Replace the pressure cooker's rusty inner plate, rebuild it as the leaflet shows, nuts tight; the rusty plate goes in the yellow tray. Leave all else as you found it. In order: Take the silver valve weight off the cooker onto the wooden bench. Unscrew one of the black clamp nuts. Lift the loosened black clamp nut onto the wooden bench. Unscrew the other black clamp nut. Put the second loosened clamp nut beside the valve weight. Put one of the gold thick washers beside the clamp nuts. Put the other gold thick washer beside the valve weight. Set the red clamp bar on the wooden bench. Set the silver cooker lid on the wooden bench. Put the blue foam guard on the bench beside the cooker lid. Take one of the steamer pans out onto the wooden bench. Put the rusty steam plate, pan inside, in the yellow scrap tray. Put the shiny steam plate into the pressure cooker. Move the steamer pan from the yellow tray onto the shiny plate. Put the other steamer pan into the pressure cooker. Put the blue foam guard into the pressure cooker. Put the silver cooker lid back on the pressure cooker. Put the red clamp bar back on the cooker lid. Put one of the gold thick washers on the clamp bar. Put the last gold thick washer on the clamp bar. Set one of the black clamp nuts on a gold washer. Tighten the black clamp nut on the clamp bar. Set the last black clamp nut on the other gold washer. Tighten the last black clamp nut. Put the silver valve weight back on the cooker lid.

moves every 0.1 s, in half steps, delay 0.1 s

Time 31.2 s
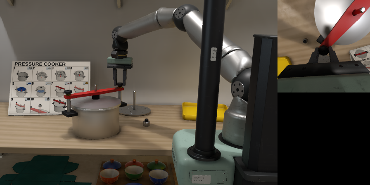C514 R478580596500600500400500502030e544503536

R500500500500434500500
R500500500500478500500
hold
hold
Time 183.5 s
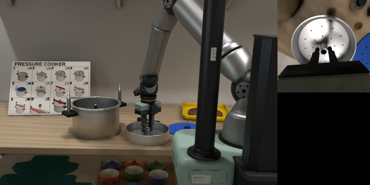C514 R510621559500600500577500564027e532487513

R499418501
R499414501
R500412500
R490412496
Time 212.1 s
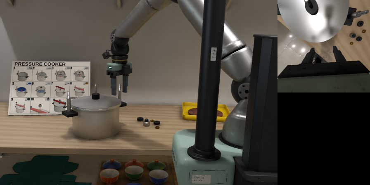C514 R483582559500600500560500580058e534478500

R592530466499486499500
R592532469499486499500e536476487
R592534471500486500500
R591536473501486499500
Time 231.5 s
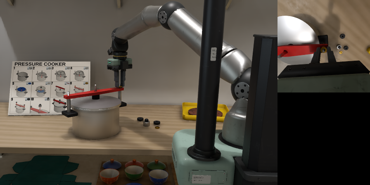C514 R478582596500600500577500564020e529501524

hold
R500500500500502500517
hold
R500500500500500500500
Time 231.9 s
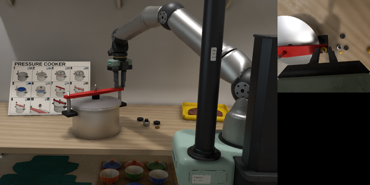C514 R478583596500600500577500563037e529501524

hold
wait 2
R500478500
R503458500
R516456498500508500500
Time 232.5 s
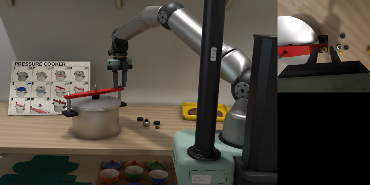C514 R478581596500600500577500563037e529501524

R535468495500516500500
R563478491500522500500
R587488486500528500500
R597504484500528500500
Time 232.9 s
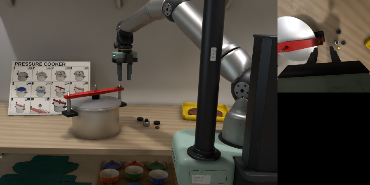C514 R486573595500600500584500555037e534493521

R597520484499526499500
R587538486499524499500
R580554487500522500500e518484492
R570570489500520500500
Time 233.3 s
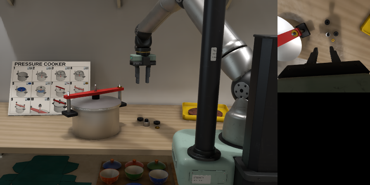C514 R506577591500600500593500537037e543483516

R555580491500518500500
R544590494499514499500
R532594495500512500500
R521596495500510500500
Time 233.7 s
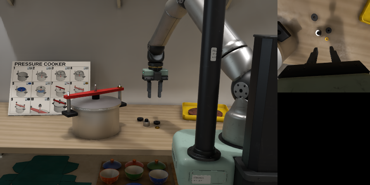C514 R520595589500600500597500524037e544485519

R514594497500506500500
R508576500500504500500
R504554498
R499528499
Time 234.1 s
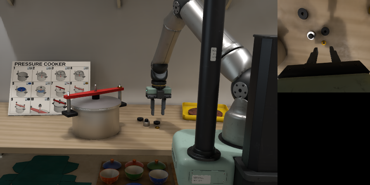C514 R523615589500600499598500518037e541493527

R500508500
hold
hold
R500524500
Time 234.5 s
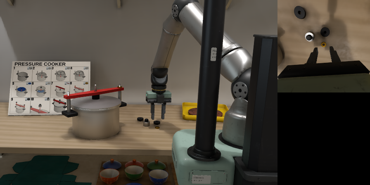C514 R523618589500600500598500518037e541495528

R500548500
R500552500
R500542500
R500524500
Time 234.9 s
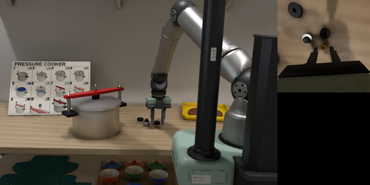C514 R523626589500600499598500518037e540499531

R500510500
hold
hold
R500500500500502500476
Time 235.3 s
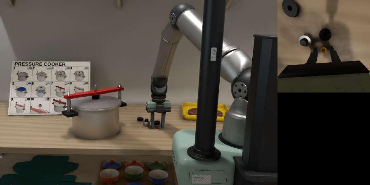C514 R523629589500600500598500518037e539502533

hold
hold
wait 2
R499500499500500500492
hold
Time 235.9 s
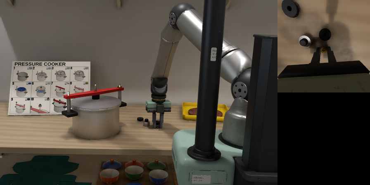C514 R523629589500600500598500517021e539502533

hold
hold
R499470501500498500500
R497438500
R484414493500494500500
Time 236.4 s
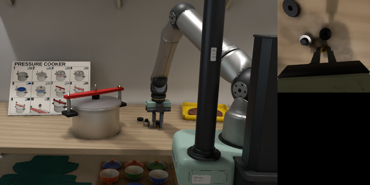C514 R523627589500600500598500518021e540500531

R470408488500492500500e496450452
R453410483500490500500
R441418478500490500500
R431424477499490499500
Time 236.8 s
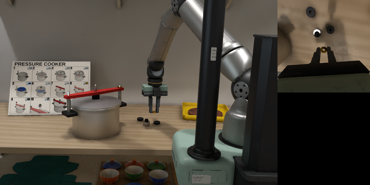C514 R517608586499600500597501523021e540489522

R424430473499488499500
R420438472500488500500
R416444470500490500500
R413450470500488500500
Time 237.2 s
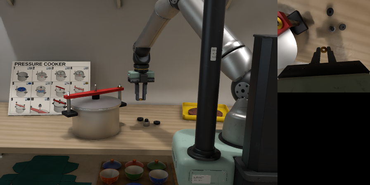C514 R500592580500600500595500532021e537484513

R410454468500488500500
R408458466500488500500
R408462466500488500500
R405464466500488500500
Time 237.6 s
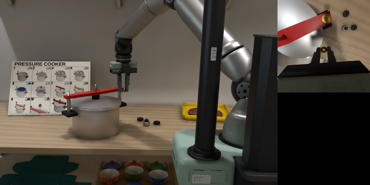C514 R481581573500600500592500540021e531485508

R405468466500488500500
R403472466500488500500
R403478466499488501500
R403482466499486501500
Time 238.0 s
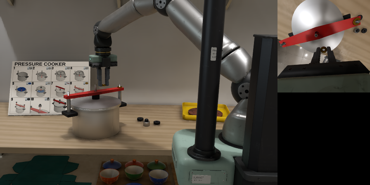C514 R460574566501600500588499548021e523491506

R401488465501486501500
R403498464501486501500
R407510465500484500500
R430524475500486500500
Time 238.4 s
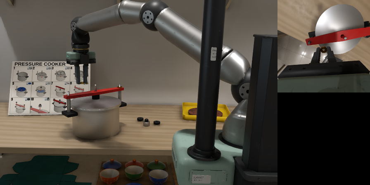C514 R438571558500600500582500557021e512504506

R458534486499490501500
R483522495
hold
hold
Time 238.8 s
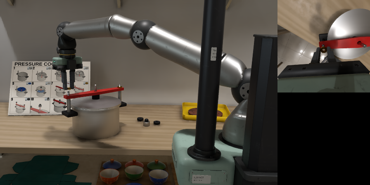C514 R428576554500600499577500563021e505517507

hold
R499506501
R499514501
R500518500
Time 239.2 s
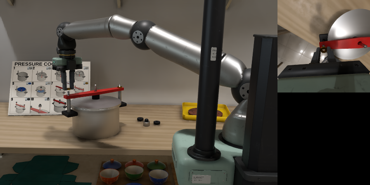C514 R427577554500600499577500563021e505518507

R500520500
R500520500
R500520500
R500512500
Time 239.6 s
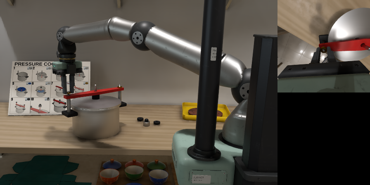C514 R427581554500600499577500563021e505518507

hold
hold
hold
R500500500500500500516
hold
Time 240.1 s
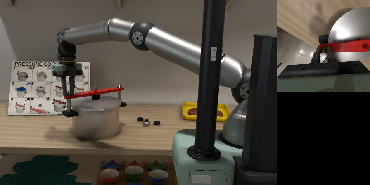C514 R427583554500600499577500563021e505518507

hold
hold
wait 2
R500478500
R503460503500496500509
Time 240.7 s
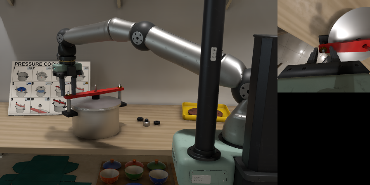C514 R427583554500600499577500563037e505518507

R516456512501482501500
R533464526500466500500
R557464545500458500500
R573466557500454500500
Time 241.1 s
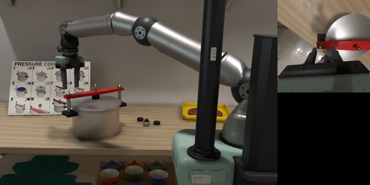C514 R431574557500600500568500573046e508513508

R581470562500454500500e546448518
R583476564501454499500
R583482567501456499500
R584486568500458500500
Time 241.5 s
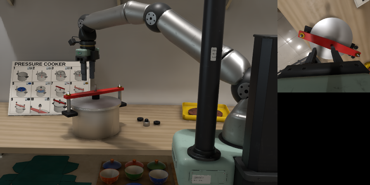C514 R448568570500600500538500592046e518502513

R583494567500458500500
R584500565500456500500
R584508565500456500500
R583516567500458500500
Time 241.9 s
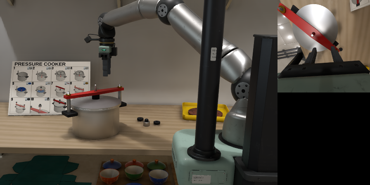C514 R467566585499600500506500600046e529496520

R580526564501460499500
R580538561501460499500
R573552557500460500500
R568564553500464500500
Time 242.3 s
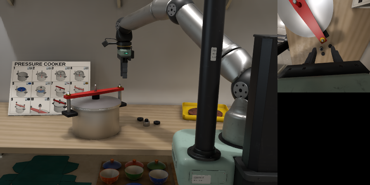C514 R485572599500600500475500597046e538497528

R557576545500466500500
R548584539500470500500
R539596531500474500500
R530600523501478499500
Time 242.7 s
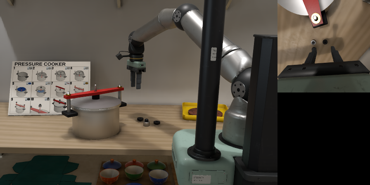C514 R498588609500600499450500587046e544503536

R520602516501480499500
R512600511501484501500
R507582507501490501500
R504556501500494500500
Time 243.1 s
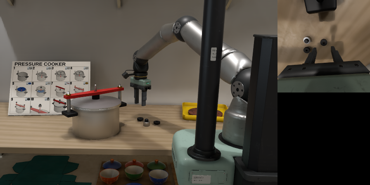C514 R503611613500600500438500578046e545514543

R500526500
R500508500
hold
hold
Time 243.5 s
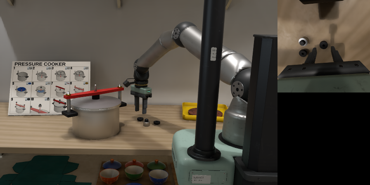C514 R503618614500600500435500576046e545518545

R500522500
R499546499
R499552499
R500540500
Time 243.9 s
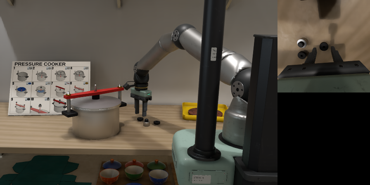C514 R503623614500600500436500576046e544521546

R500524500
Re493504499
R500502500
R500500500
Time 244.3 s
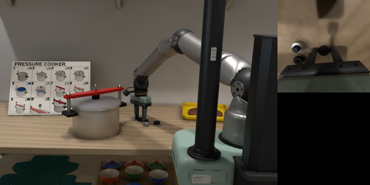C514 R503629613500600500436500576046e543525547

hold
R500498500500500500476
R500500500
hold
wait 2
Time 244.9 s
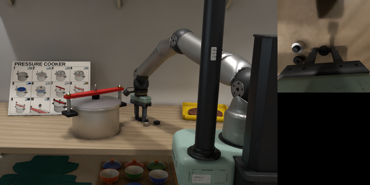C514 R503629613500600500436500577046e543525546

hold
hold
hold
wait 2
R500472500
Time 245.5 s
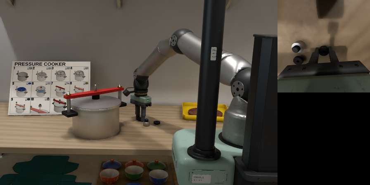C514 R503629613500600500436500576030e543525546

R500442500500498500500
R499418499500494500500
R497408497500488500500
R493402496500484500500
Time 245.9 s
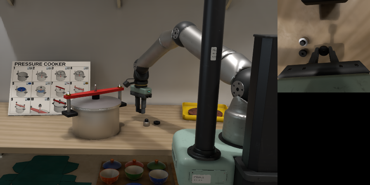C514 R503616613500600500433500574030e544518545

R490400493500480500500
R484402488500474500500
R480404484500468500500
R472408480499460499500
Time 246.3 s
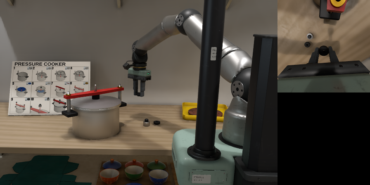C514 R500594611500600501421499561030e547506540

R461412474499452499500
R449422466500442500500
R443436458500430500500
R438460455500420500500
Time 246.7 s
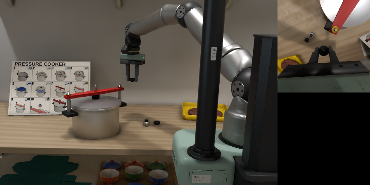C514 R491575605500600500403500525030e546500535

R436488454500416500500
R451516465500428500500e479508494
R471530478499448501500
R487522491499472501500
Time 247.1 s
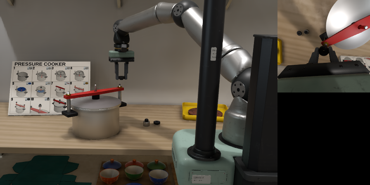C514 R479574596500600500405500469030e542499533

R496508499
R500500500
hold
hold
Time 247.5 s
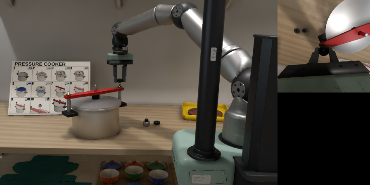C514 R478576595500600500408500461030e541500533

hold
R500508500
R500514500
R500520500
R500518500
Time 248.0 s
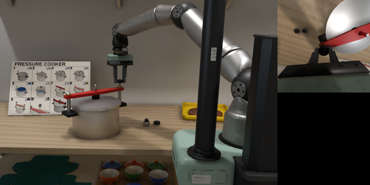C514 R478578595500600500408500462030e541501533

R500512500
hold
R500502500500500500500
hold
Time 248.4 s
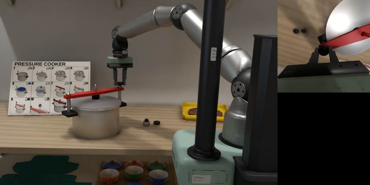C514 R478580596500600500408500462030e541502534

R500502500500508500500
R500502500500550500500
R500502500500594500500
R500502500500612500500
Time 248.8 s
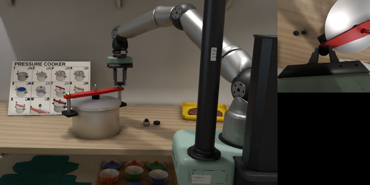C514 R478580596500600500403500477030e541501533

R500502500500616500500
R500502500500618500500
R500502500500618500500
R500502500500618500500
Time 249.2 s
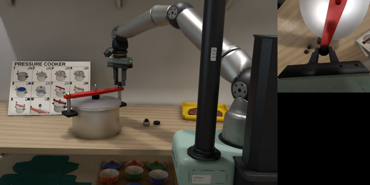C514 R478580596500600500420500560030e537500530

R500502500500616500500
R500502500500616500500
R500502500500618500500e475502482
R500502500500618500500
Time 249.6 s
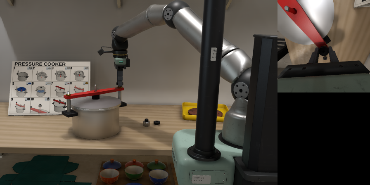C514 R478580596500600500496500600030e533500527

R500502500500616500500
R500502500500616500500
R500502500500616500500
R500502500500616500500
